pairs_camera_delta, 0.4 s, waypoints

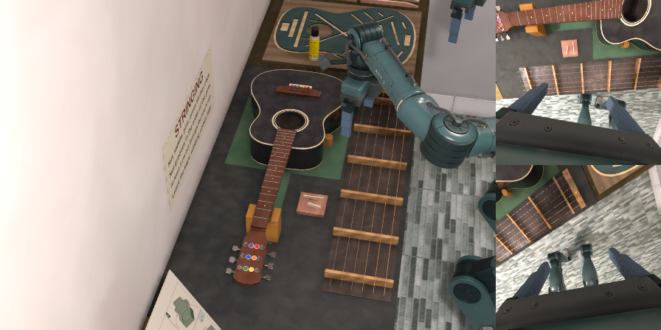R 542 -353 1929, 2 73 68, 51 -59 62, 110. L 248 -111 1715, 2 73 68, 51 -60 62, 110. Base. Camera 2086, -2 -73 -69

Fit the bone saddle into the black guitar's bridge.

R: position x=-1 y=+1 z=+0 rotation rx=+0.1 ry=+0.1 rz=-0.1 | L: position x=-1 y=+1 z=-1 rotation rx=+0.1 ry=+0.1 rz=-0.1 | base forward=+44 left=+47 turn_left=+4.7
